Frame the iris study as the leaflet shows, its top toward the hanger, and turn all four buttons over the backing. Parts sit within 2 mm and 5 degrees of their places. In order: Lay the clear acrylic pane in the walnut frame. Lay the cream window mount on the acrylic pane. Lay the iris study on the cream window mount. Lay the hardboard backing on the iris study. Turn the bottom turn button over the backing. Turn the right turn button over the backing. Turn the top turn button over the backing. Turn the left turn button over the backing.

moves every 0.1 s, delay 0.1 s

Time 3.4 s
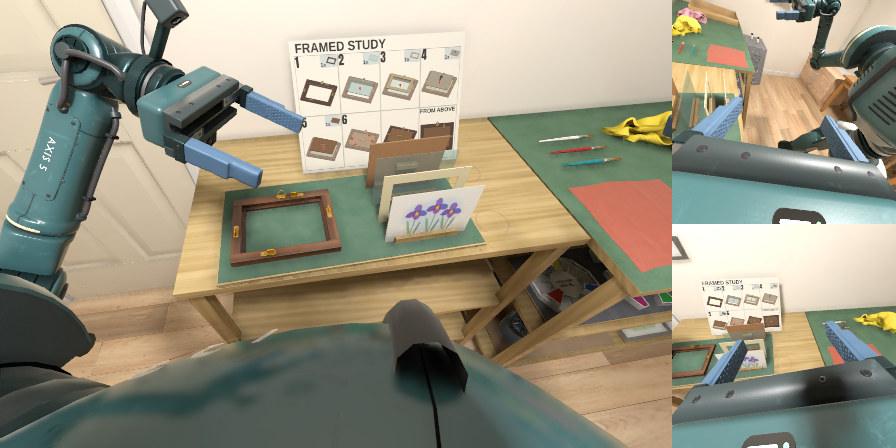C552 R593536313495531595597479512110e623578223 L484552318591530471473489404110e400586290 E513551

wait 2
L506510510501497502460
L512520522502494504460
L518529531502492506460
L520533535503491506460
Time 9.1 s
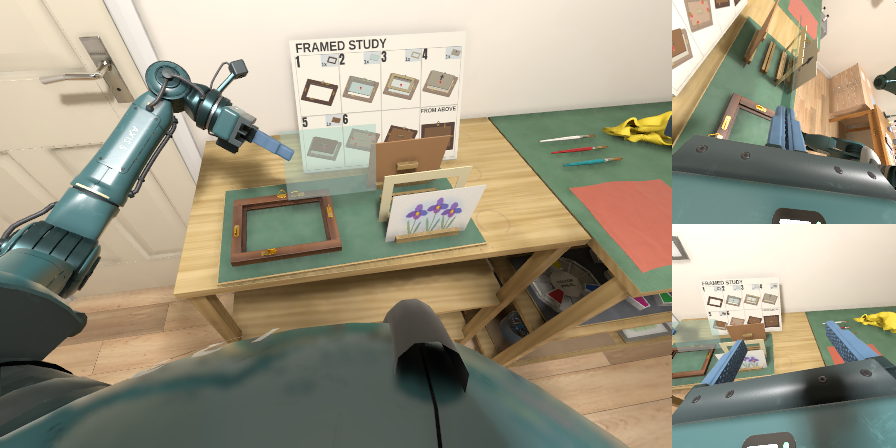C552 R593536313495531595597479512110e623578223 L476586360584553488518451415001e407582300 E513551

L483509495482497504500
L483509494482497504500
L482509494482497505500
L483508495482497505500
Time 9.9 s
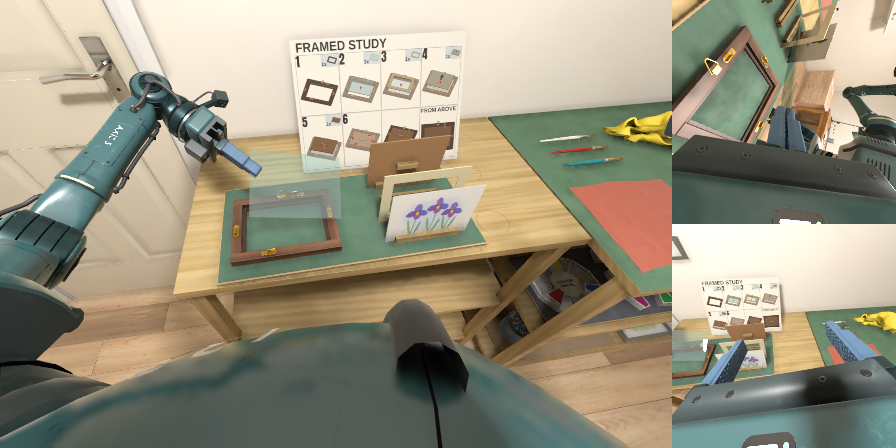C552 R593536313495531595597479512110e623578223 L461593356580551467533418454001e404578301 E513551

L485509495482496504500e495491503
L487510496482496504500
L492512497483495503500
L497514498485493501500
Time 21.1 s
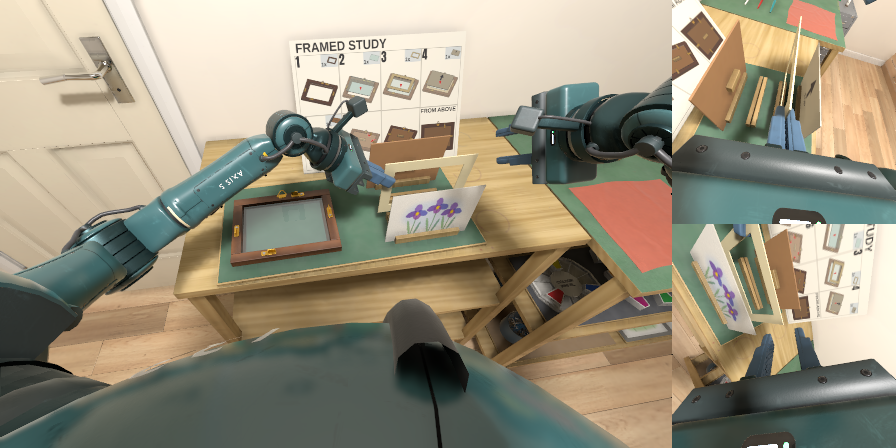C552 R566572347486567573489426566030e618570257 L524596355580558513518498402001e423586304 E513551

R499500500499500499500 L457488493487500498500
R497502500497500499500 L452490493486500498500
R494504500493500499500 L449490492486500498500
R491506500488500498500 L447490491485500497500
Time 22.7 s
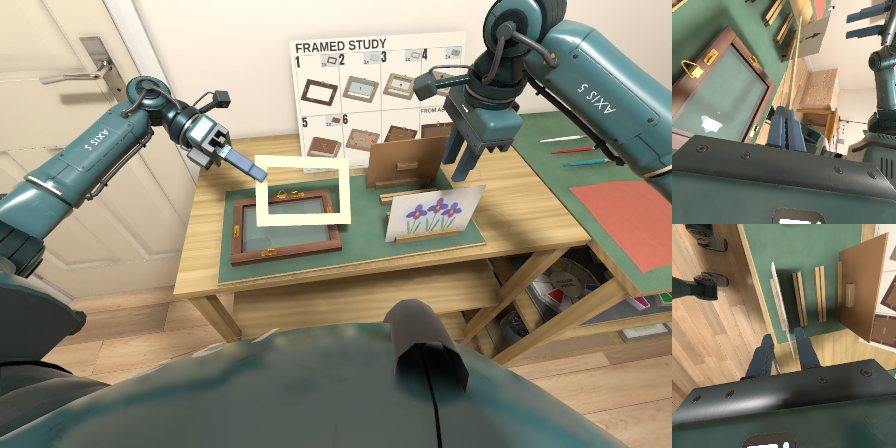C552 R549583344499600505482495598030e596553287 L465591350580551471529422444001e396574296 E513551

R497514499e498496502 L483508504482496504500
R498512500e502499499 L483508504483497504500
R500507500e503498499 L484508504483497504500
Re502499499 L486510503482496504500
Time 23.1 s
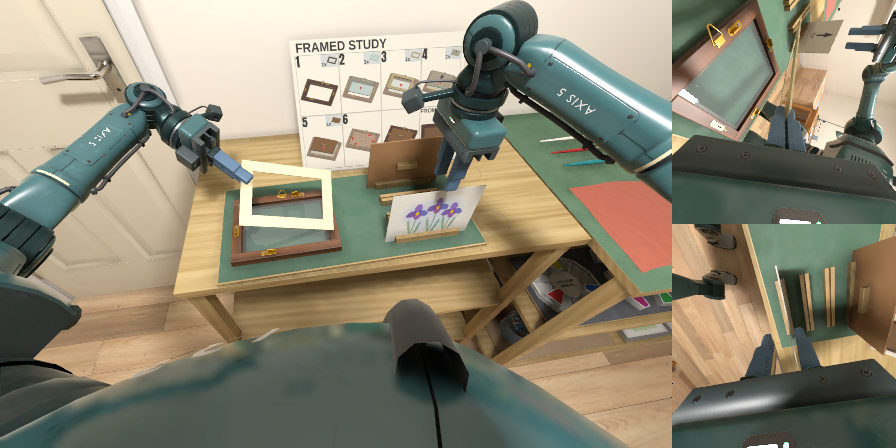C552 R547588344500600500483500598030e594551289 L457594352580547462536412468001e398573299 E513551

L492514502483494503500
L497517501484493501500
L499515500487494500500
L501511499491496500500
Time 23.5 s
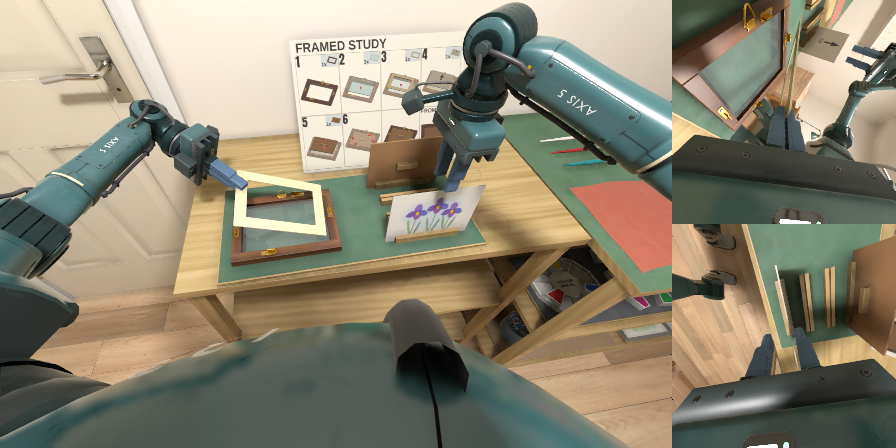C552 R548588344500600500483500598030e595550289 L454600353582539458540409494001e402574302 E513551

L501507500495497500500
L501505500497498500500
hold
hold
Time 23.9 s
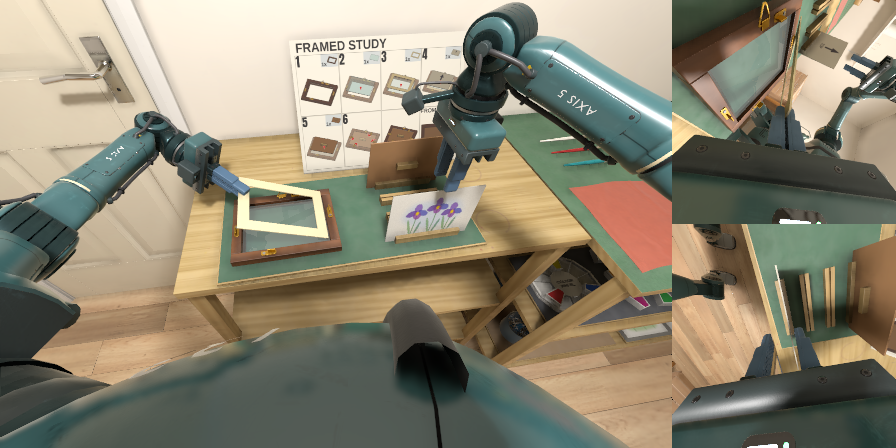C552 R548588344500600500483500598030e595550289 L454603353584536458540408502001e403575301 E513551

hold
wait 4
R501505501 L499502501499499500500
R502510502e502499499 L499504501
R503514502500501500500e504497498 L500505501
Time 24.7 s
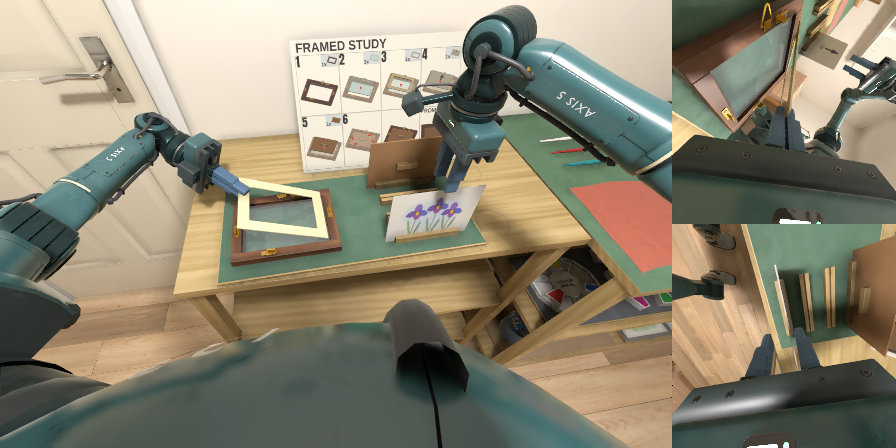C552 R548589344500600500482500598030e595551289 L454604353584535459540408503001e403575302 E513551

R502515502e503500498 L501505500500500499500
R501516501 L501504499499500499500
R500517500 L500503498
R500513500 L500504499499500499500
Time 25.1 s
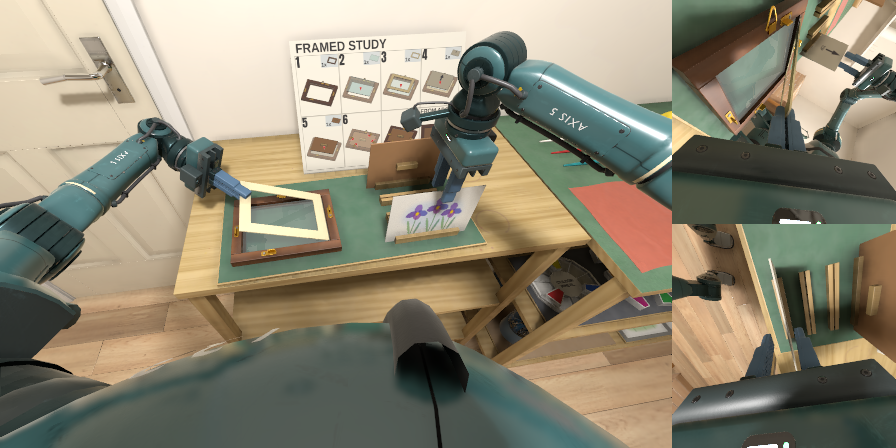C552 R549596345500600500483500599030e596551288 L454606353584534458539408504001e404576302 E513551

R500510500 L500505500498500499500
L501505501
R500502500 L501503501498500500500
L500502501
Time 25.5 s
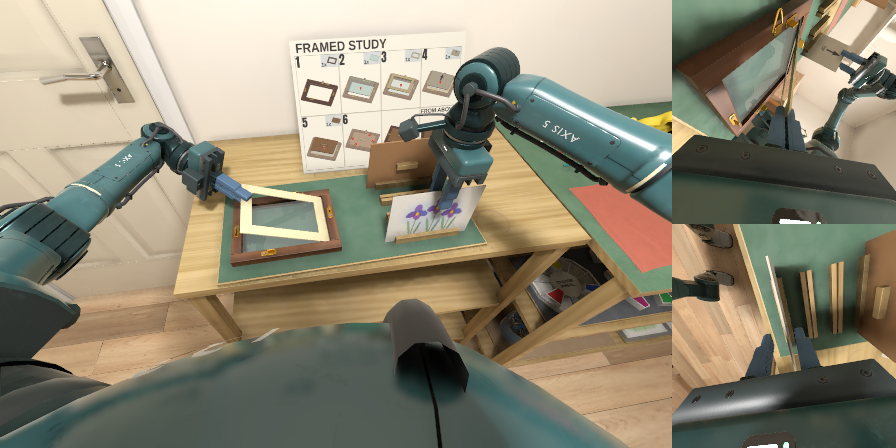C552 R549600345500600500483500599030e596553287 L454608353585532458538408506001e405577302 E513551

hold
hold
hold
R500500500500500500470 L500500500500500500529
hold
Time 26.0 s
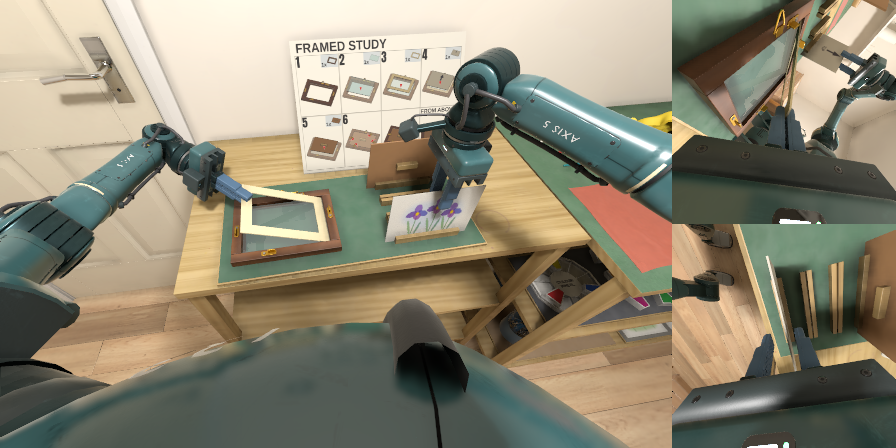C552 R549600345500600500483500599030e596553287 L454608353585532458538408507001e406577303 E513551

hold
hold
hold
hold
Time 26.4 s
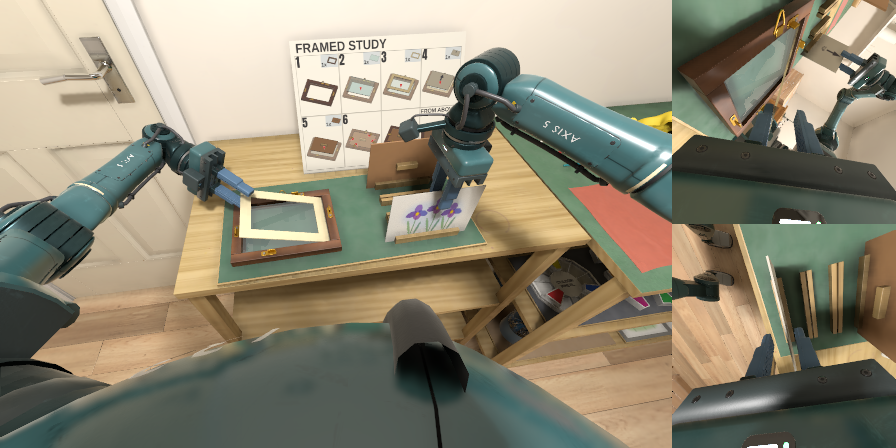C552 R549600345500600500483500599030e596553287 L454608353585532458538408507030e406577303 E513551

hold
hold
hold
hold
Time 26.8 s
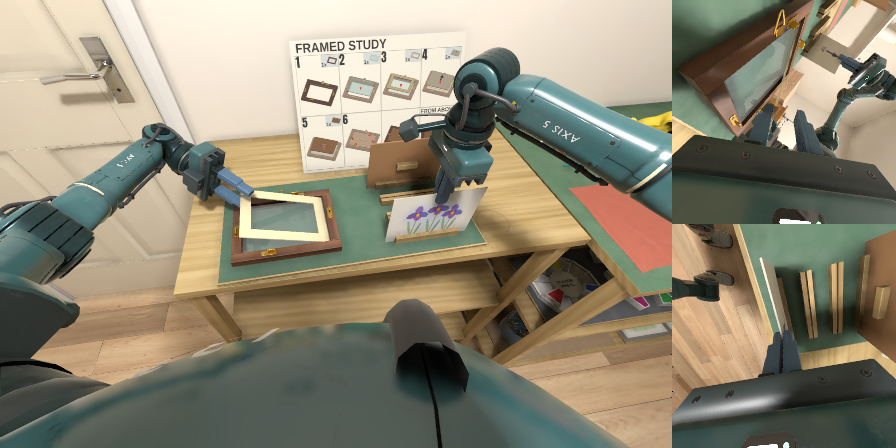C552 R549600345500600500483500599001e596553287 L454608353585532458538408507030e406577303 E513551

R500497500 L500502501499500502500
R500492500 L500506501498501508500
R500486500 L501509501498501513500
R500481500 L500510501498500517500
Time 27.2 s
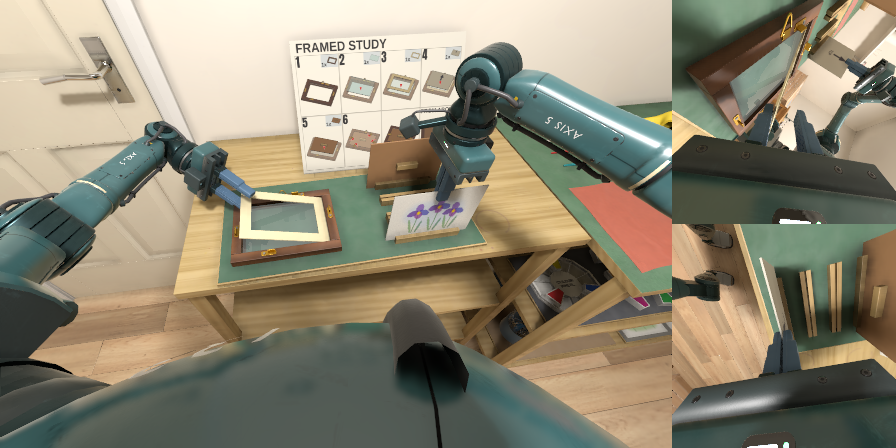C552 R549598345500600500483500599001e596553287 L454610354582537456545411508030e407576304 E513551

R500479500 L499511500497500518500
R500480500 L498511500497500519500
R500486500500511500500 L498510500497500518500
R500493500500532500500 L497509500498500516500
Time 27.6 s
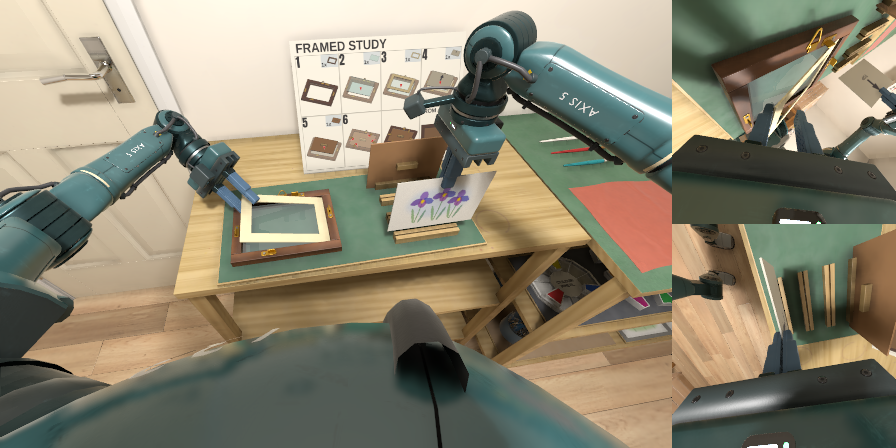C552 R549589345500600500485500599001e596549288 L454614354569556454567427512030e406574305 E513551

R500498500500548500500 L495507499498500512500
R500501500500553499500e501495500 L493504499499500507500
R500501500500553499500 L491500499
R500499500500553500500 L491497498
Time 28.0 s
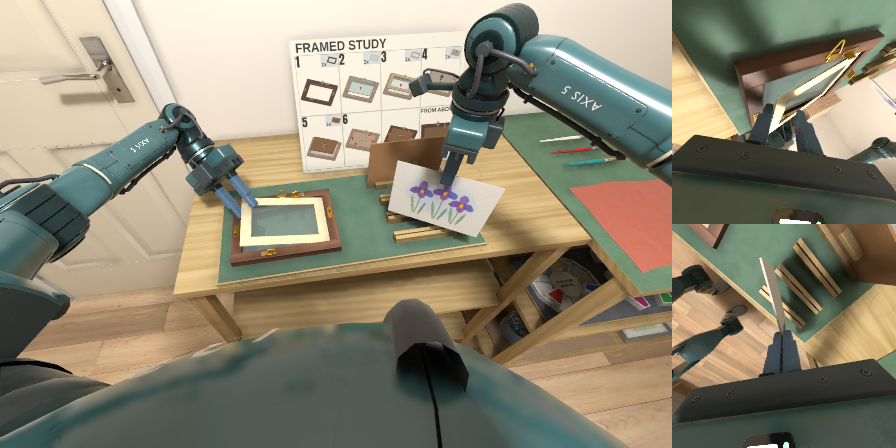C552 R549588345501600500550499587001e596547289 L452617353560564453577438514030e406572306 E513551

R500500500501553500500 L492491498
R500500500501553500500 L494482499500501500500
R500500500500554500500 L498477498504502499500
R500500500500553500500e500499500 L504479497508504497500
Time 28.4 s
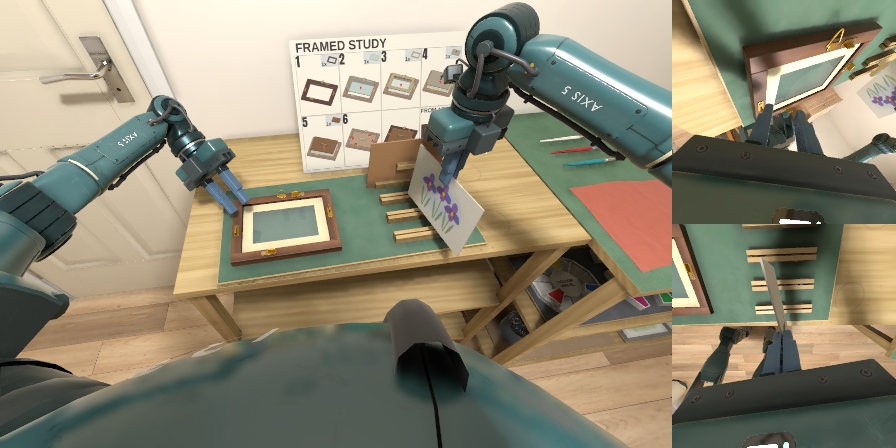C552 R549588345500600501597499526001e596548288 L449611353560565453577438513030e404570305 E513551

R500500500500553500500e502492500 L509484495512506496500
R500500500500553500500 L513487495515507495500
R501500500500554500500 L514489494517507495500
R500500500500554500500 L514490494517507495500
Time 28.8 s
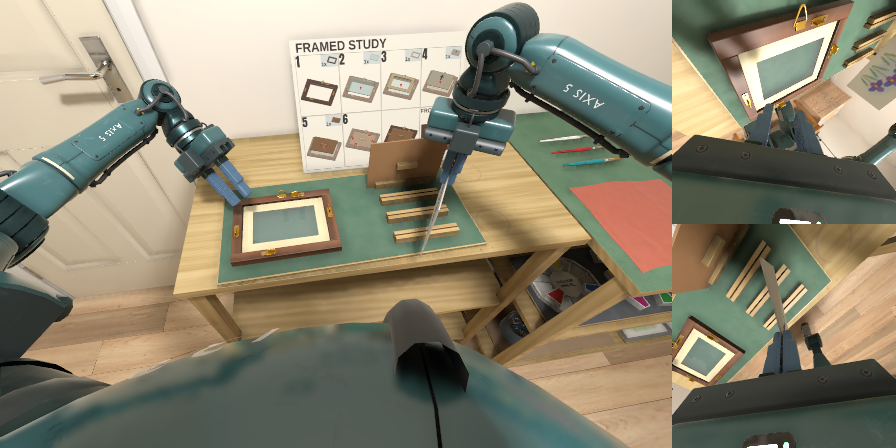C552 R549588345500600500587500450001e596546289 L453604351560570461574433493030e398568302 E513551

R500499500501553500500 L514490494516508495500
R500500500500553499500 L515489494517508494500
R495499499500542500500 L515489494517508494500
R485498498500521500500 L514489494517507495500
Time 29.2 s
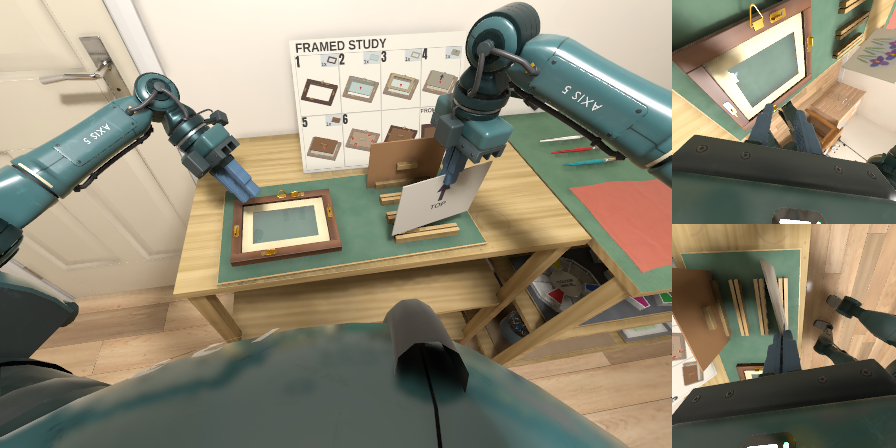C552 R549588345501600500528500404001e596548288 L459600348561574472567433468030e393568297 E513551

R475496497500506500500e488490508 L514490494517507495500
R467495497e482488511 L514489495517508495500
R463493496e479492511 L515489494516508495500
R461494496e476495511 L515488494517507495500
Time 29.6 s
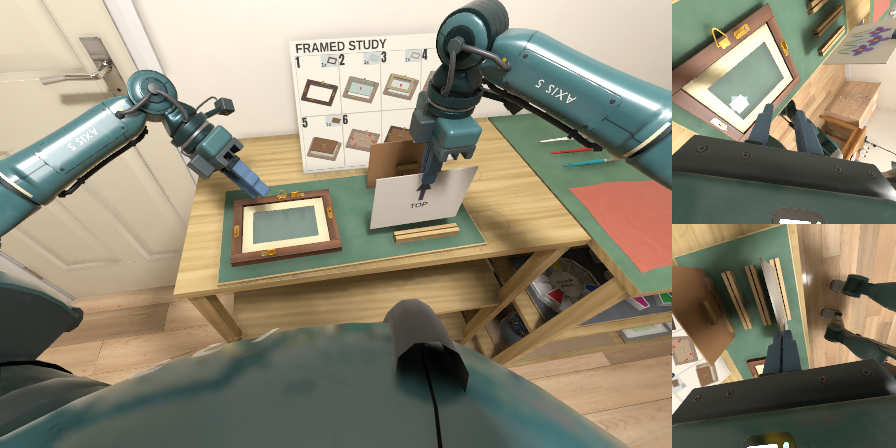C552 R537587344500600500517500401001e591546292 L465596346564575484557440445030e389567294 E513551

R467494497 L515488494517507495500
R474495497499500501500 L515488494517508495500
R484497498 L515489494516508495500
R492499499 L515488494516508495500
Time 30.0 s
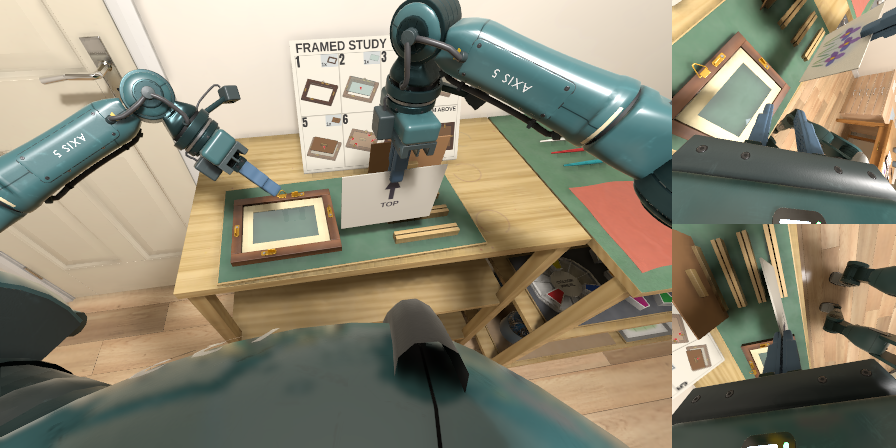C552 R524584343500600499517499401001e581544296 L472591343567574495546453425030e387566291 E513551

R496500500 L515487494517507495500
L515488494517507495500
R500500500 L515488494517508494500
L515487494517508494500
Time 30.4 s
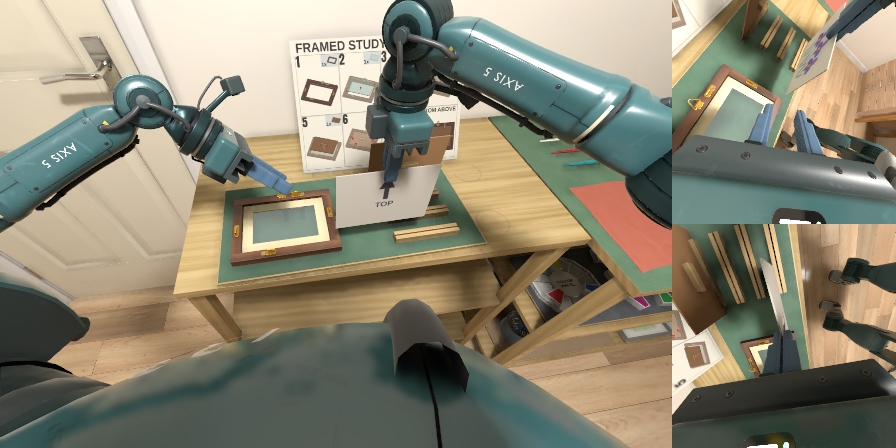C552 R523584343499600499517499401001e580543296 L478586340572569505534471411030e385566289 E513551

L515487493517507495500
L515488493517507495500
L517492495514507496500
L519498497511505497500
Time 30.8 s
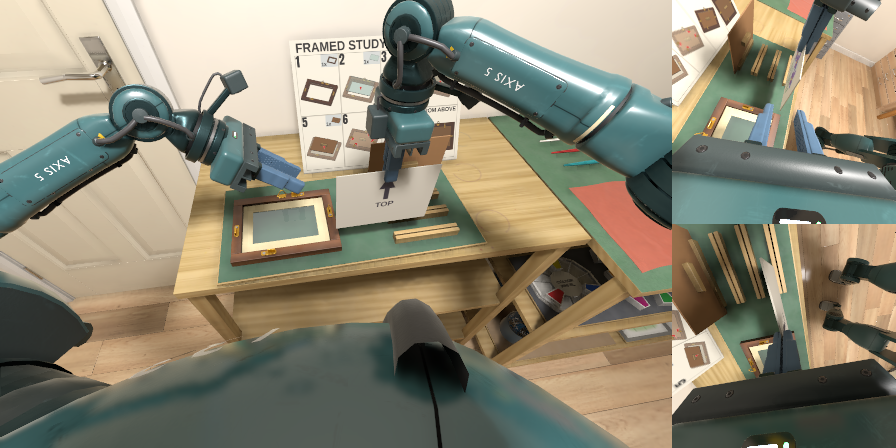C552 R523584342499600499517499401001e580543296 L485581338578561513522492403030e384567287 E513551

L520504499507503498500
L517508501
L512508502
L507506501500500500500
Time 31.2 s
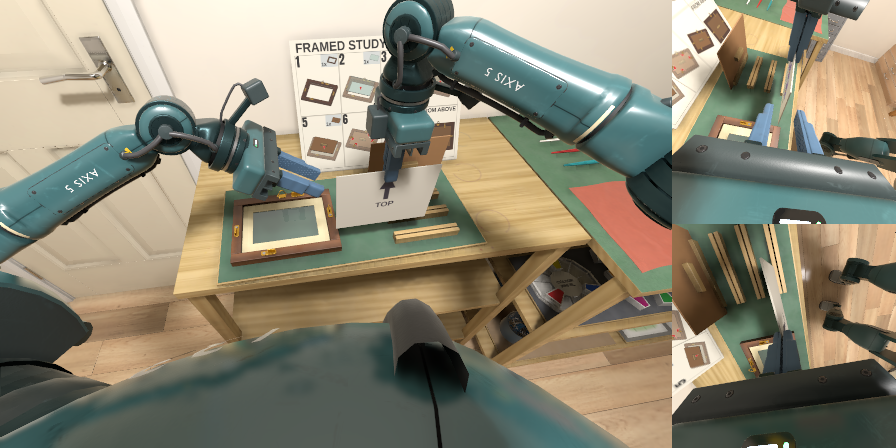C552 R523584342499600499517499401001e580543296 L492583338580558515518500402030e388572289 E513551

L504503500
hold
hold
hold
L506504500
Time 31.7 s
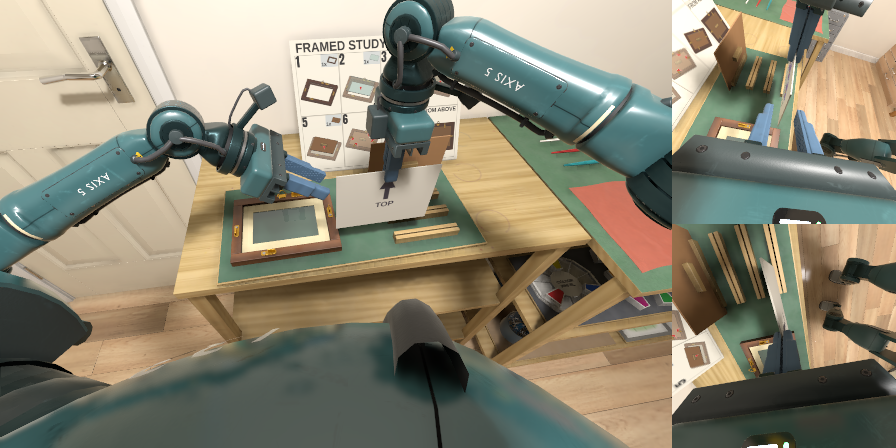C552 R523584342499600499517499401001e580543296 L494584338580558515518500402030e390573290 E513551

L512508500499500500500
L516511500
L517512501499500501500
L515511502
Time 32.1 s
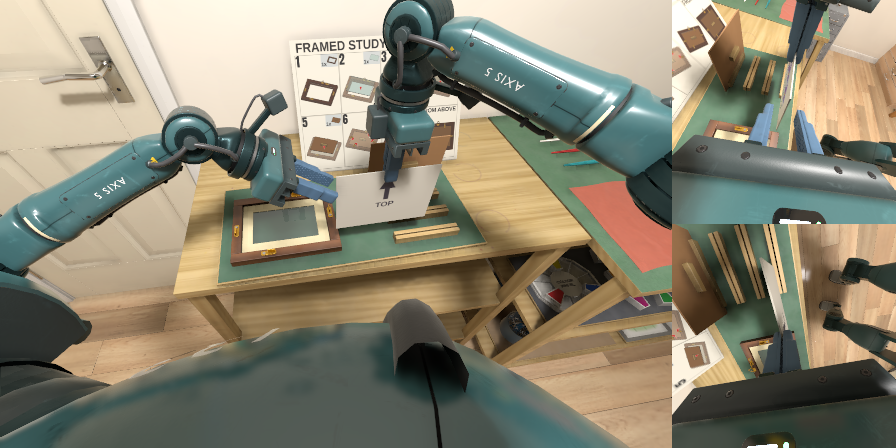C552 R523584342499600499517499401001e580543296 L498587338580558514518499402030e393576291 E513551

L511509502
L506505500
hold
hold
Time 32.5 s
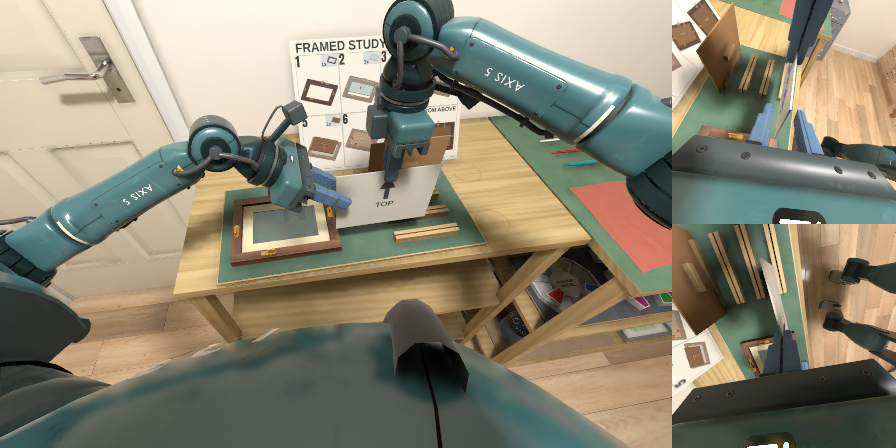C552 R523584342499600499517499401001e580543296 L503591339580559514518498402030e397579294 E513551

hold
L500500500500500500470
hold
hold
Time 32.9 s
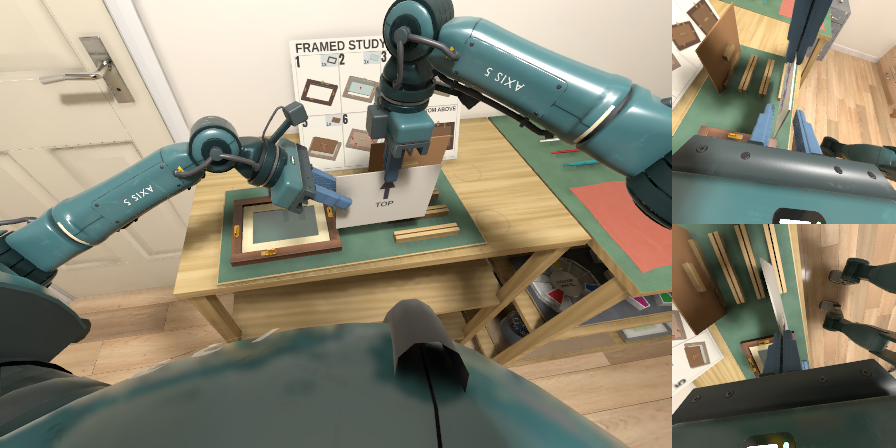C552 R523584342499600499517499401001e580543296 L503591338580559514518498402023e397579294 E513551

hold
hold
hold
hold
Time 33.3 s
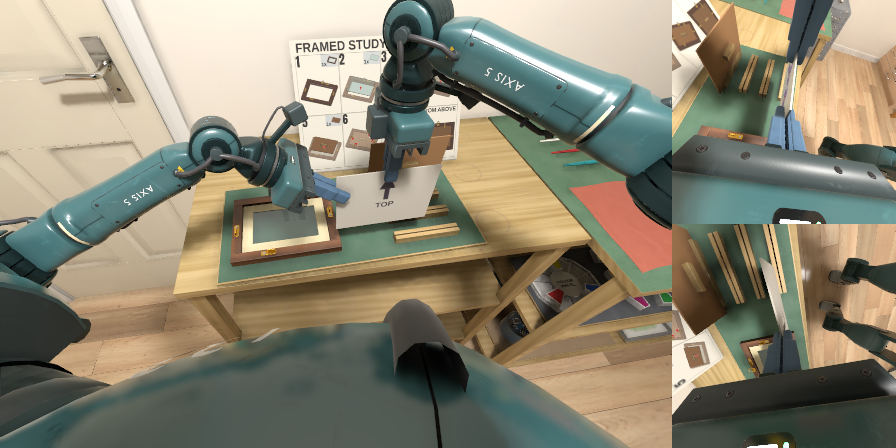C552 R523584342499600499517499402001e580543296 L503591339579559514519498402001e397579294 E513551

hold
R500500500501500500517
L500500500
hold
hold
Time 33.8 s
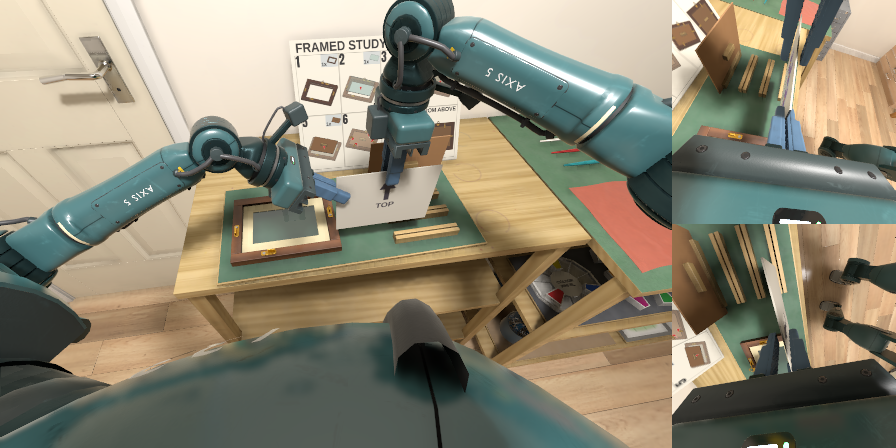C552 R523584342499600500517500402018e580543296 L503591338579559514518498402001e397579294 E513551

R500494500 L498501500
R500484500e500484501 L494503499
R504477500502500500500e507479499 L489504500498499500500
R511475500505500501500e515482495 L485505501495499500500
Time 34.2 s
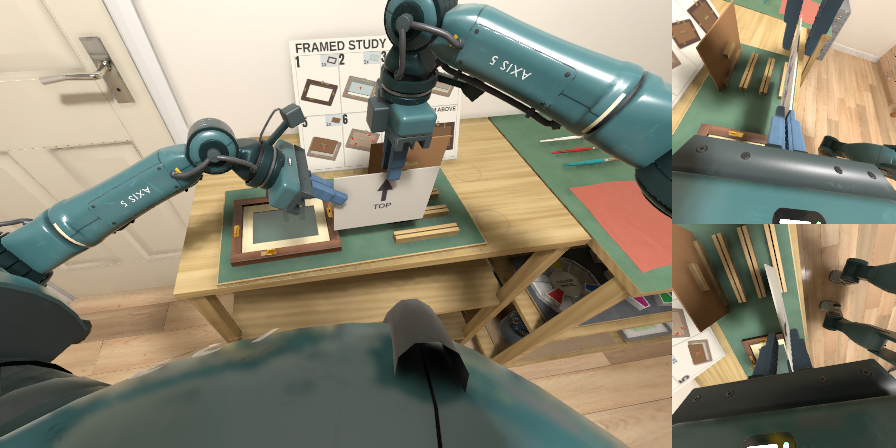C552 R523580342499600500517500402018e580541296 L501592338579559514518498402001e397579293 E513551

R520481499510500502500 L482505504490498500500e493498494
R530487499515500503500 L479505506485497501500
R535492497517500503500 L478504506482497502500
R537493497517500504500 L477502508481497502500
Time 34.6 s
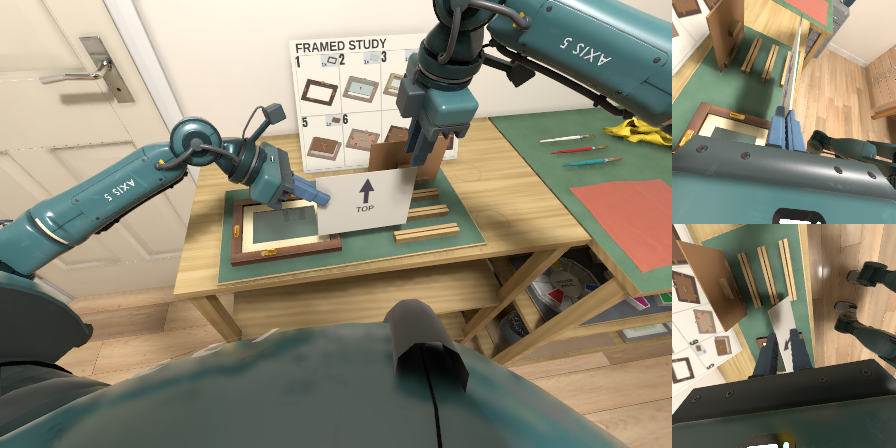C552 R533572342496598517517518403018e591536292 L493594340579561506522482404001e393578290 E513551

R536494497517500504500 L477503508481497501500
R535493498518500503500e540512466 L477503508482496501500
R536492498518500503500e536513464 L477502507482496502500
R537492498518500504500 L477502507482497502500
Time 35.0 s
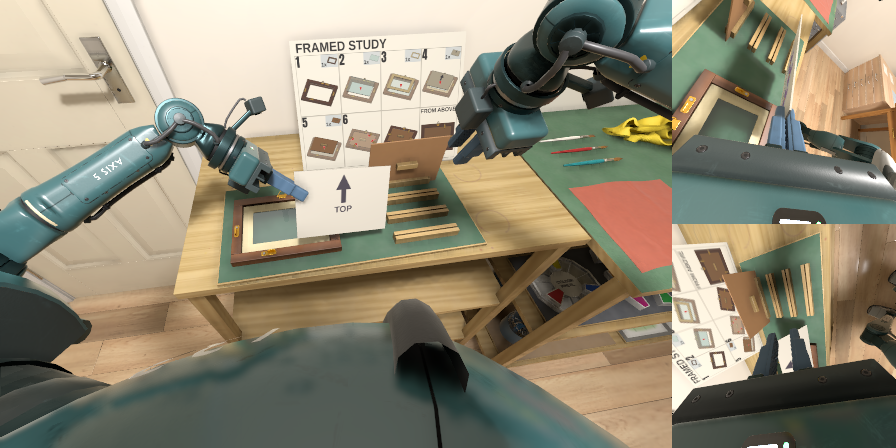C552 R548570341492590543516543411018e610540279 L483595343578562493527457414001e392575291 E513551

R537492498518500504500 L478503508482497501500
R536492497518500504500 L478502508481497501500
R532492497516500503500 L477502507481496502500
R527493497514500502500 L477502507481496502500
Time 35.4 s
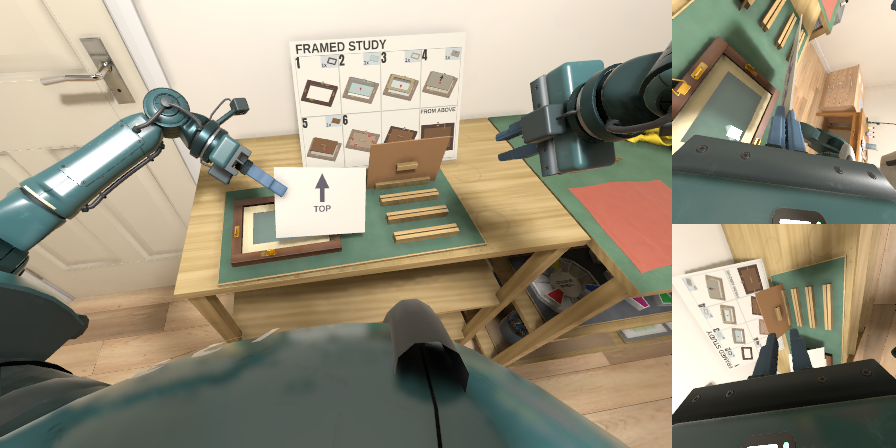C552 R564566339487575565513566426018e624545259 L473596346577560480532435431001e393573293 E513551

R518495498509500502500 L477502508482497501500
R509498500504500501500 L478501508482497501500
L478501508482497502500
R500501500 L478501508481497502500
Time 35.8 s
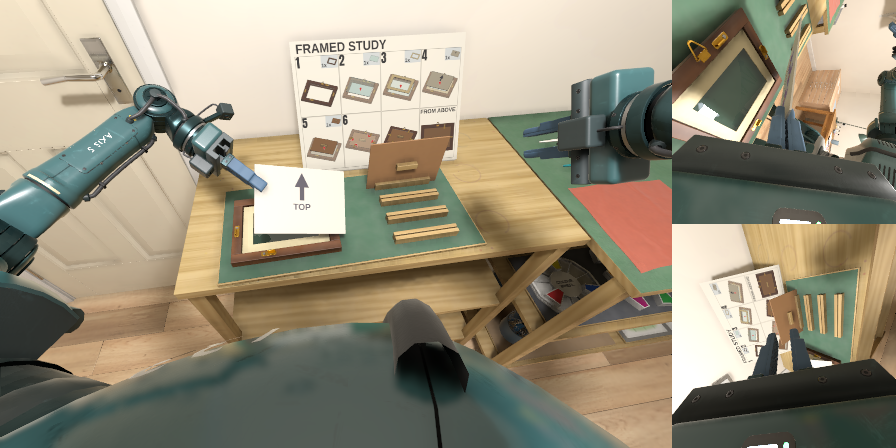C552 R570564339486567573512574434018e629546247 L464596349578554468536420452001e395572296 E513551

L479502507481496501500
L481504506482496501500
L486508505482495501500
L493513503483494501500
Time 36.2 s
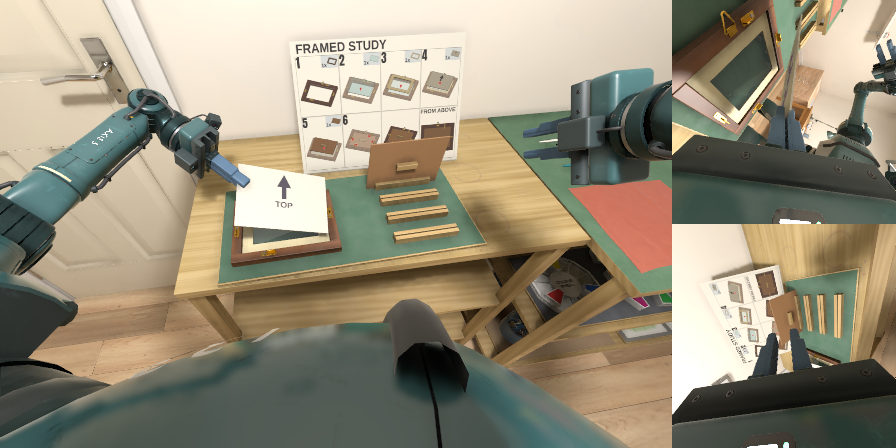C552 R570564339486567573512574434018e629546247 L455597352579545459539411478001e399571301 E513551

L498515501486493501500
L500513500490494500500
L501509500493496500500
L501506500495498500500
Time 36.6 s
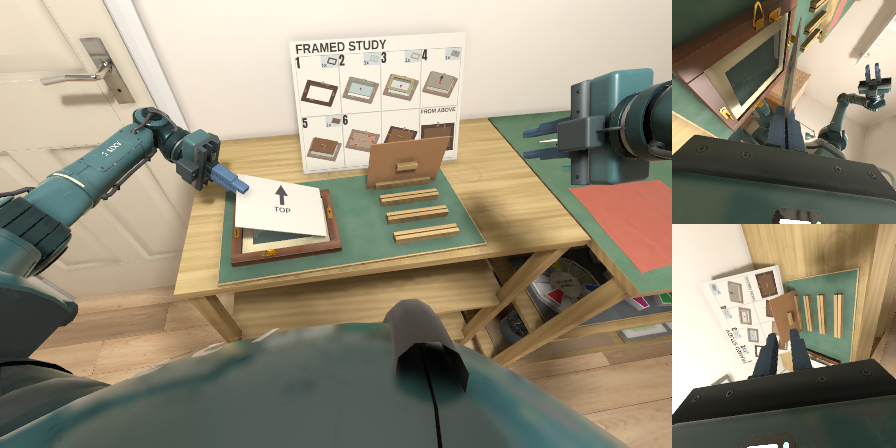C552 R570565339486567573512574434018e629546247 L454603353583537458540408499001e402573302 E513551

hold
L500501500499499500500
hold
hold
